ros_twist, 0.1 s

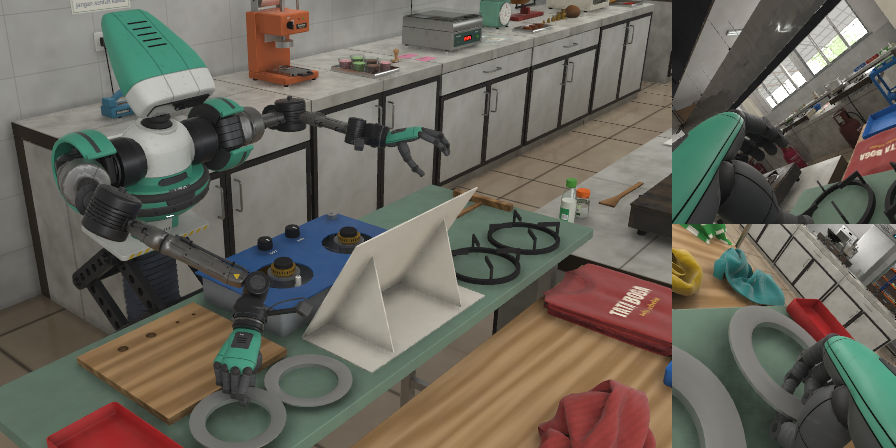R 715 -327 9, 13 -22 -97, 49 -83 26, 0, tips 17 38 104, 20 51 106, 6 45 62, -10 43 56, -22 42 51. L 545 515 226, 64 31 -71, -63 -33 -71, 73, tips 15 -3 125, 21 -91 126, 4 -91 125, -12 -91 122, -27 -91 108. Base. Camera 1598 -1089 872, -60 69 -40, 76 65 0

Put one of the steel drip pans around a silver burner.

right_twist: {linear: {x: 0.002, y: 0.000, z: 0.059}, angular: {x: -0.10, y: -0.06, z: -0.01}}
right_gripper: {position: 0.000}
right_thumb: {thumb_x: 0.000, thumb_y: 0.000, thumb_z: 0.000}
right_index: {index_x: 0.001, index_y: -0.009, index_z: -0.003}
right_middle: {middle_x: 0.000, middle_y: 0.000, middle_z: 0.000}
right_ring: {ring_x: 0.000, ring_y: 0.000, ring_z: 0.000}
right_little: {little_x: 0.000, little_y: 0.000, little_z: 0.000}
left_twist: {linear: {x: 0.000, y: 0.000, z: 0.000}, angular: {x: 0.00, y: 0.00, z: 0.00}}
left_gripper: {position: 0.073}
left_thumb: {thumb_x: 0.000, thumb_y: 0.000, thumb_z: 0.000}
left_index: {index_x: 0.000, index_y: 0.000, index_z: 0.000}
left_middle: {middle_x: 0.000, middle_y: 0.000, middle_z: 0.000}
left_ring: {ring_x: 0.000, ring_y: 0.000, ring_z: 0.000}
left_little: {little_x: 0.000, little_y: 0.000, little_z: 0.000}
cmd_vel: {linear: {x: 0.000, y: 0.000}, angular: {z: 0.00}}
